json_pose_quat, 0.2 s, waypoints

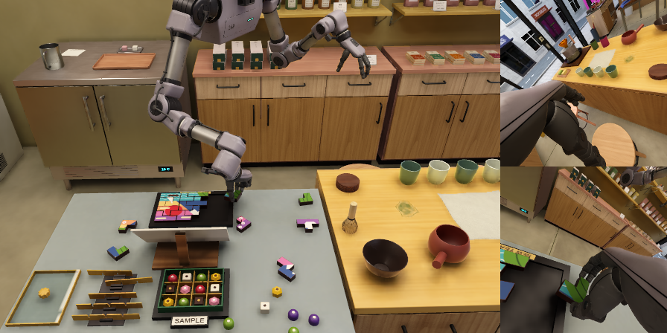R 305 -362 55, 0 0 -100, -26 97 0, 45, tips 15 16 124, 23 77 125, 5 76 125, -12 43 56, -28 40 51. L 419 321 311, 0 0 -100, -100 0 0, 96, tips 15 12 123, 26 -105 124, 5 -106 125, -16 -106 122, -40 -102 103. Base. Camera 995 -1250 953, -47 67 -57, 82 57 -1
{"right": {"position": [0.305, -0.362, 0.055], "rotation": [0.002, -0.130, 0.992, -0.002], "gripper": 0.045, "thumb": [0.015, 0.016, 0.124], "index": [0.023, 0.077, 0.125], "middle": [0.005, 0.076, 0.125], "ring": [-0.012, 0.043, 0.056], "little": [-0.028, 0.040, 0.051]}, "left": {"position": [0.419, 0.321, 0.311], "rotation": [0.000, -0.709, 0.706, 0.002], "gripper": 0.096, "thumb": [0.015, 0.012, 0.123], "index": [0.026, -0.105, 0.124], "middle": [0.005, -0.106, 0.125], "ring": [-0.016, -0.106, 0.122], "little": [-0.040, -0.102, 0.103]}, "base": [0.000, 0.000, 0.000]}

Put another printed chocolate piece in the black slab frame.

{"right": {"position": [0.229, -0.389, 0.052], "rotation": [0.001, -0.275, 0.961, -0.002], "gripper": 0.031, "thumb": [0.016, 0.026, 0.123], "index": [0.023, 0.072, 0.124], "middle": [0.005, 0.071, 0.124], "ring": [-0.012, 0.042, 0.056], "little": [-0.027, 0.039, 0.052]}, "left": {"rotation": [-0.001, -0.711, 0.703, -0.003]}}
